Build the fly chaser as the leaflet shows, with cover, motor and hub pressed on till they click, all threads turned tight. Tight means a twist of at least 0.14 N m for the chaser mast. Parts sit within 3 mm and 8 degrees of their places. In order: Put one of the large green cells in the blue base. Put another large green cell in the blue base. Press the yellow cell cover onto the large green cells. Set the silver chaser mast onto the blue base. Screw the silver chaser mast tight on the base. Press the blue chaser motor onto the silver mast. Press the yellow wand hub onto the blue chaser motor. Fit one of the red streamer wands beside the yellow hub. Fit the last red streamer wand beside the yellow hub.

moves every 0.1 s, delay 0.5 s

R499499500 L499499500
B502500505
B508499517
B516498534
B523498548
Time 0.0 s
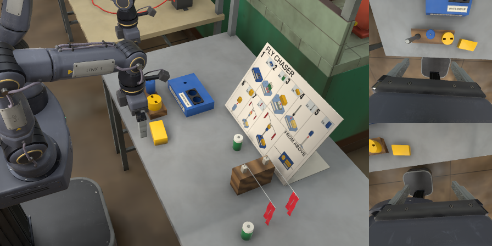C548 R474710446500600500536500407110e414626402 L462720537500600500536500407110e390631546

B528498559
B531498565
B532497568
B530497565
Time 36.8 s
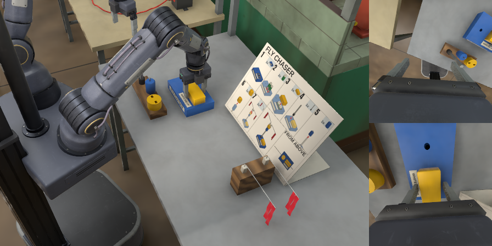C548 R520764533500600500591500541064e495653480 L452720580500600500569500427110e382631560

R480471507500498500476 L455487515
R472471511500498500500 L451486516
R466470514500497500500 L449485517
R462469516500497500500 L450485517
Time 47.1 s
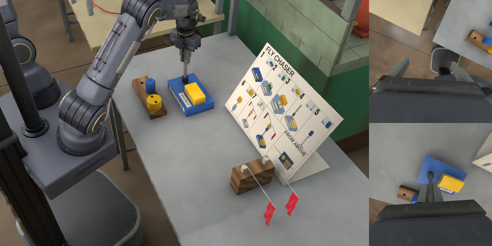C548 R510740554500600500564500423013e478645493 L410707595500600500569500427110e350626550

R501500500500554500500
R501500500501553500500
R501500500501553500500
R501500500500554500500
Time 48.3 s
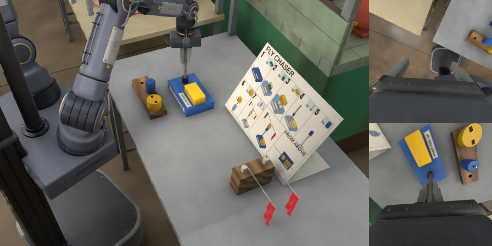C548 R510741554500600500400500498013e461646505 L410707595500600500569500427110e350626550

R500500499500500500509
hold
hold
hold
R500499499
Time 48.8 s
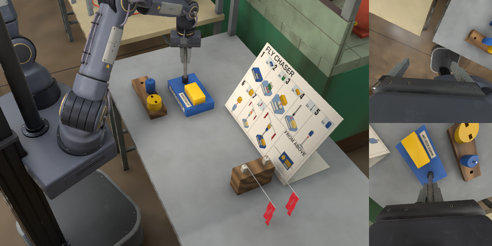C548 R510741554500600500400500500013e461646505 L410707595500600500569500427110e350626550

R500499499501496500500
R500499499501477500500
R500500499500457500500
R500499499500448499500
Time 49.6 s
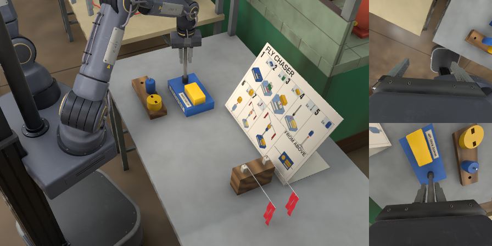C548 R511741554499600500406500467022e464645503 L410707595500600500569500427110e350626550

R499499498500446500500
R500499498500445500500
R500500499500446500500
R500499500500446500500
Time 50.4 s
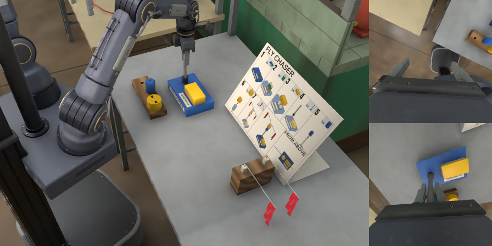C548 R511741554500600500539500408022e476645494 L410707595500600500569500427110e350626549

R500500499500445500500
R500499499500446500500
R499499499500446500500
R499500499501445500500
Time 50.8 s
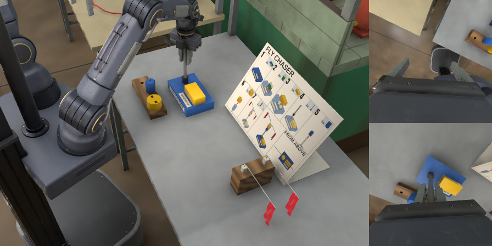C548 R510741555500600500594500466022e481647491 L410707595500600500569500427110e350626549

R499500499501445500500
R500500499500445500500
R500499499500445499500
R500499499500446500500
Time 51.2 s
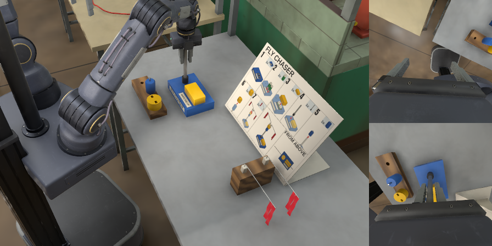C548 R511741555500600500589500545022e486649488 L410707595500600500569500427110e350626549

R499499499500450500500
R499500499501469500500
R499500499501488500500
R500499499500498500500
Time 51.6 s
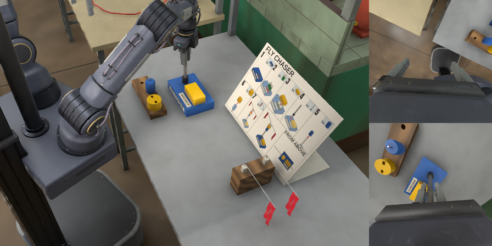C548 R511741555500600500527500596022e491652485 L410707595500600500569500427110e350626549

R500499499500501500478
R499500499500501500500
hold
hold
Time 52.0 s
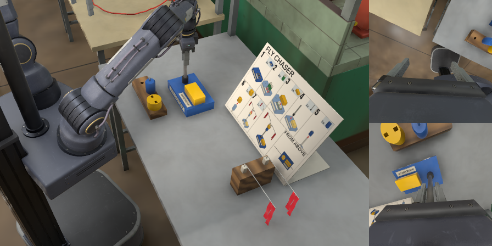C548 R511741554500600501479499598022e494654483 L410707595500600500569500427110e350626549

R500499499
hold
R500499499500501500500
R500500499500508500500
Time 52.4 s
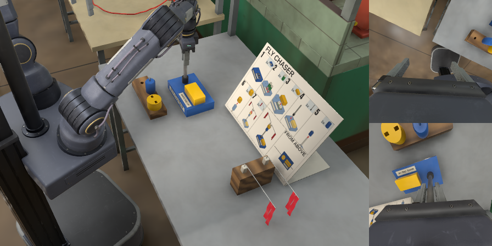C548 R511741554500600500480500598022e494654483 L410707595500600500569500427110e350626549

R500500500500517500500
R500500500500533500500
R500500499500547500500
R500500500500554500500
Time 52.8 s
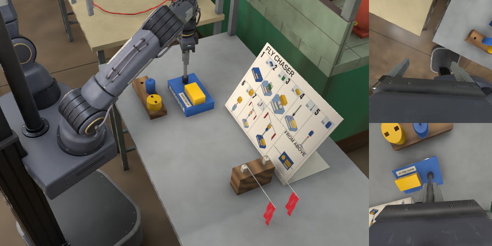C548 R511741554500600500480500598013e494654483 L410707595500600500569500427110e350626549

R500500500500555500500
R500500500500556500500
R500500500500556500500
R500500500500556500500
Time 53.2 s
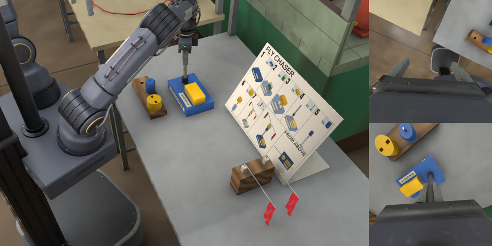C548 R511741554500600500526500596013e491652485 L410707595500600500569500427110e350626550

R500500500500556500500
R500500500500556500500
R500499500500557500500
R500499500500557500500
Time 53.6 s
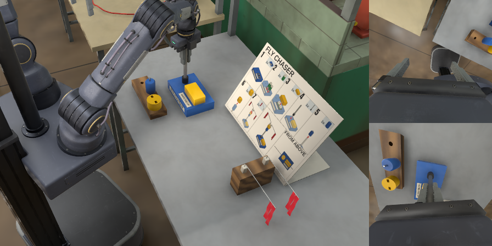C548 R510741554500600500589500546013e486649488 L410707595500600500569500427110e350626550

R500499500500556500500
R500499500500555500500
R500499500500556500500
R500499500500555500500
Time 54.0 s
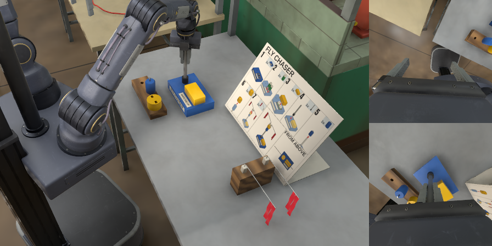C548 R510741554500600500594500465013e481647491 L410707595500600500569500427110e350626550

R500499500500556500500
R500499500501556500500
R500499500501556500500
R500499500501555500500
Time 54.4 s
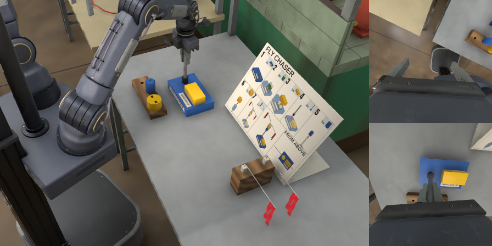C548 R510741554500600500538500407013e475645495 L410707595500600500569500427110e350626550

R500498500501556500500
R500498500501556500500
R500498500501555500500
R500498500501557500500
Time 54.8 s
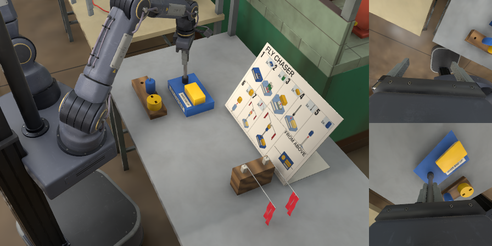C548 R510741554500600500457500410013e469645499 L410707595500600500569500427110e350626550

R500498500501553500500
R500498500501532500500
R500498500501512500500
hold
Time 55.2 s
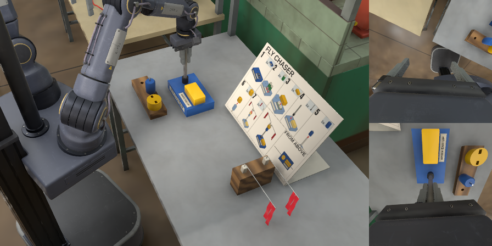C548 R510741554500600500404500471013e463645504 L410707595500600500569500427110e350626550

hold
R500498500501499500510
R500498500501499500509
hold
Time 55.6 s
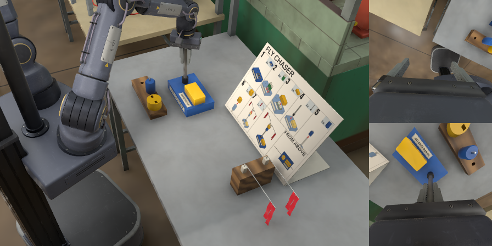C548 R510742554500600499402500521013e459647507 L410707595500600500569500427110e350626550

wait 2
R500500498500500500500
R500500498500488500500
R500499498500467500500
R500499499500453500500
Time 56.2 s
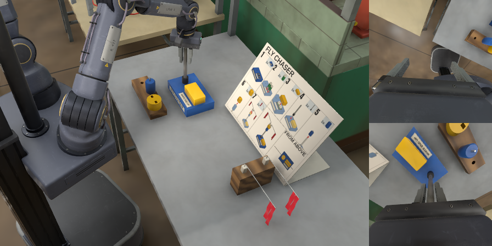C548 R511741555500600500402500521023e459646507 L410707595500600500569500427110e350626550

R499500499500449500500
R499500499501447500500
R500499499501448500500
R500499499500448500500
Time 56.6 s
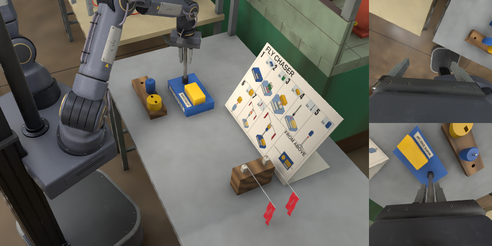C548 R511741554500600500400500498022e461646506 L410707595500600500569500427110e350626550

R500499499500447499500
R499499499500448500500
R499499498500448500500
R500500499500448500500
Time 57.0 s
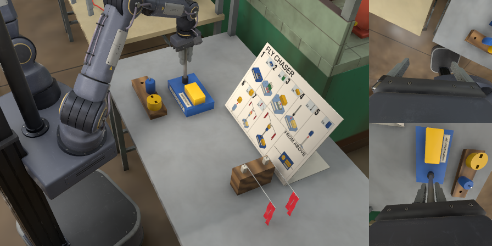C548 R511741555500600501430500429022e467645501 L410707595500600500569500427110e350626550

R500500499500448500500
R500499499500447500500
R499499499500447500500
R499499499500448500500
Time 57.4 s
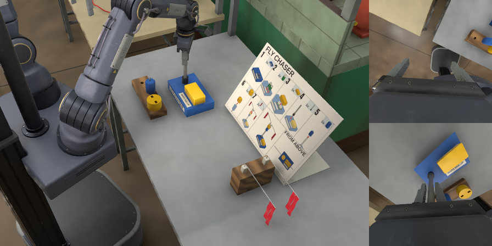C548 R511741554500600500501500400022e473645496 L410707595500600500569500427110e350626549

R500500499500448500500
R500500499500448500500
R499500499501448500500
R499499499501447500500
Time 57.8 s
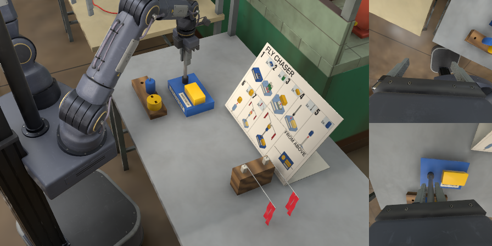C548 R510741554500600500571500430022e478646493 L410707595500600500569500427110e350626549

R500499499500447500500
R500500499500448500500
R499500499500448500500
R499499499500448499500
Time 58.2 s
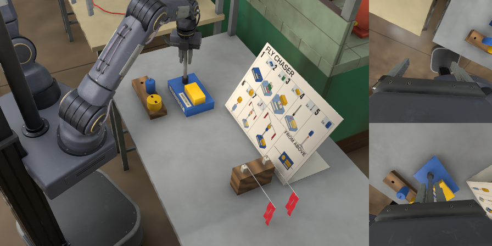C548 R510741555500600500600500501022e484648489 L410707595500600500569500427110e350626549

R499499499501448499500
R500500499500448500500
R500500499500447500500
R500499499500459500500
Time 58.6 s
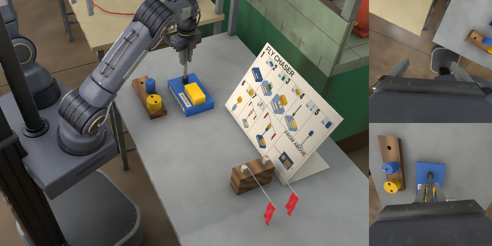C548 R511741554499600500569500572022e488650486 L410707595500600500569500427110e350626549

R499499499500480500500
hold
hold
R499499499500500500478
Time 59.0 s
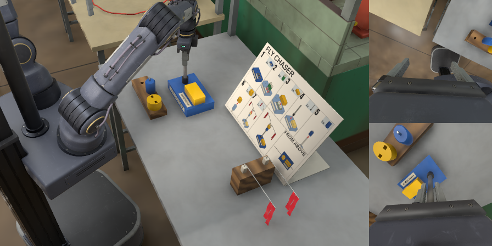C548 R511741555500600500499500600022e493653484 L410707595500600500569500427110e350626549

hold
hold
R500500499
hold
hold
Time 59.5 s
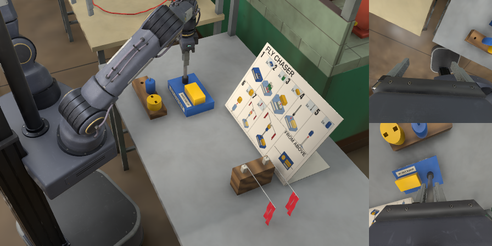C548 R511741555500600500481500598022e493654483 L410707595500600500569500427110e350626549

R500500499501505500500
R500501499501512500500
R500501500500525500500
R500501500500541500500
R500501499500552500500
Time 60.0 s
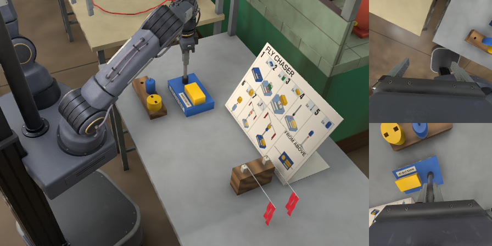C548 R511741554500600500481500598013e493654483 L410707595500600500569500427110e350626550

R500501500500555500500
R500501500500556500500
R500501500500556500500
R500501500500556500500e492496506
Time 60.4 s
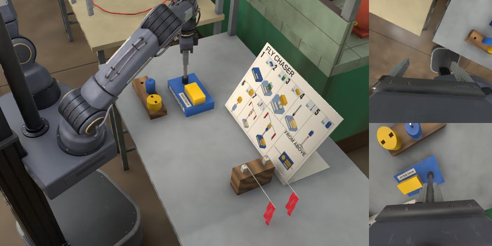C548 R511741554500600500509500600013e491652485 L410707595500600500569500427110e350626550

R500500500500557500500
R500500500500557500500
R500500500500556500500
R500500500500555500500
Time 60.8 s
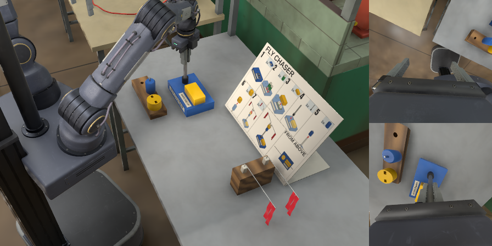C548 R511741554500600500579500562013e487649487 L410707595500600500569500427110e350626550

R500500500500555500500
R500500500500557500500
R500500500501556500500
R500500500501556500500
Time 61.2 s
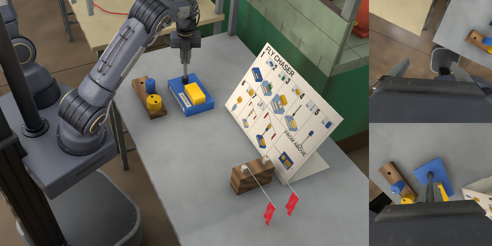C548 R510741554500600500599500483013e482647490 L410707595500600500569500427110e350626550

R500500500500557500500
R500500500500557500500
R500499500501556500500
R500499500501555500500
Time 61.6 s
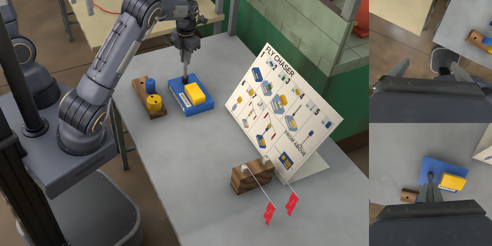C548 R510741554500600500555500416013e477645494 L410707595500600500569500427110e350626550

R500499500500556500500
R500499500501556500500
R500499500501557500500
R500499500501555500500
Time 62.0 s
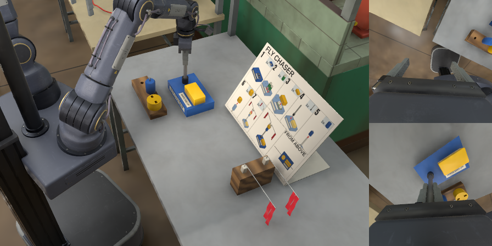C548 R510742554500600500474500403013e471645498 L410707595500600500569500427110e350626550

R500499500501556500500
R500499500501544500500
R500499500501521500500
hold
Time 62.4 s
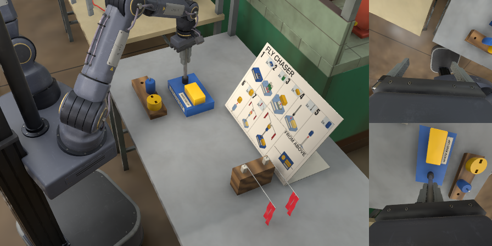C548 R510742554500600500411500454013e465645503 L410707595500600500569500427110e350626550

R500499500501500500500
hold
R500499500501500500510
R500499500501500500509
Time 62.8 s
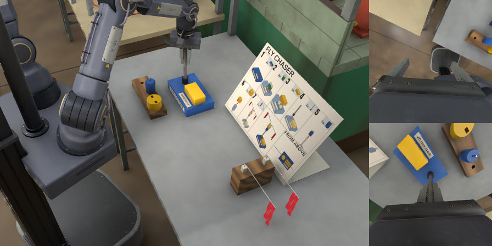C548 R510742554500600500402500522013e460646507 L410707595500600500569500427110e350626550

hold
hold
R500499499
hold
R499499499500488500500
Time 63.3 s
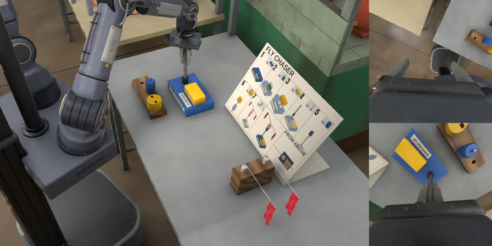C548 R510742554500600500403500524013e460646507 L410707595500600500569500427110e350626550

R499499499500467500500
R500499498500452499500
R501500498500447499500
R500500499500447500500
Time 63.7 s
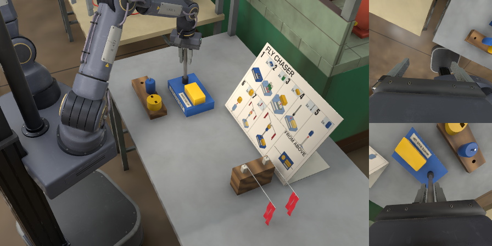C548 R511742554500600500403500524022e460646507 L410707595500600500569500427110e350626550

R500500499500447500500
R500499499500448500500
R499499499500447500500
R499499499500446500500
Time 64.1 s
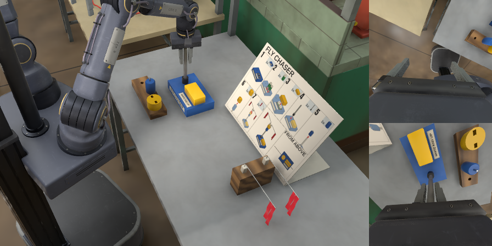C548 R511741554500600500407500463022e464645503 L410707595500600500569500427110e350626550

R500499498500448500500
R500500499500448500500
R499500499500448500500
R499499499500447500500
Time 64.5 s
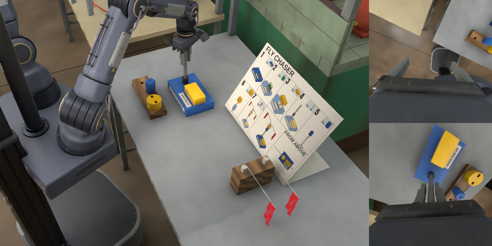C548 R511742555500600500462500408022e471645498 L410707595500600500569500427110e350626550

R500499499500446500500
R500499499500446500500
R500500499500448500500
R499500499500448500500
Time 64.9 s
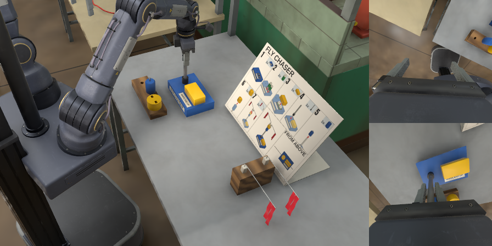C548 R511742555500600500537500407022e476645494 L410707595500600500569500427110e350626550

R499500499500448500500
R500499499500447500500
R500499499501447500500
R499499499501447500500
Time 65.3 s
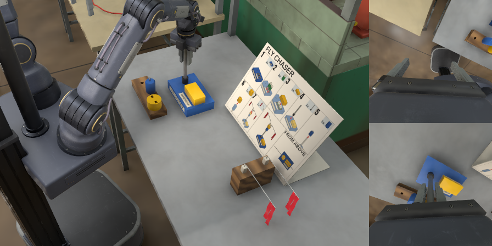C548 R511741555500600500593500463022e482647491 L410707595500600500569500427110e350626550

R499500498500447499500
R500500499500447499500
R500499499500447500500
R500499499500446500500
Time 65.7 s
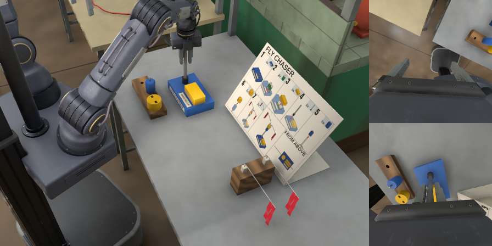C548 R511741555499600500592500539022e487649488 L410707595500600500569500427110e350626550

R499500499500447500500
R499500499500459500500
R499499499500479500500
hold
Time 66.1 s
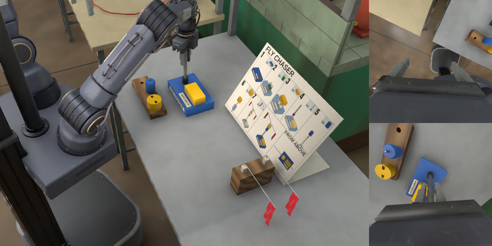C548 R511741554500600500537500593022e491652485 L410707595500600500569500427110e350626550

hold
R500500500501501500478
hold
R500499499500500500500
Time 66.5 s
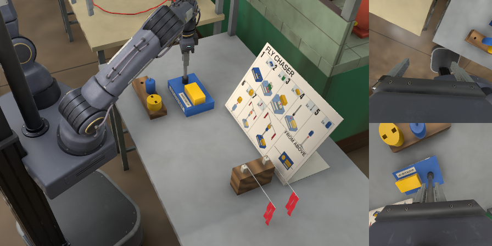C548 R511741554500600500480500598022e494654483 L410707595500600500569500427110e350626550

hold
hold
hold
R499500499500504500500
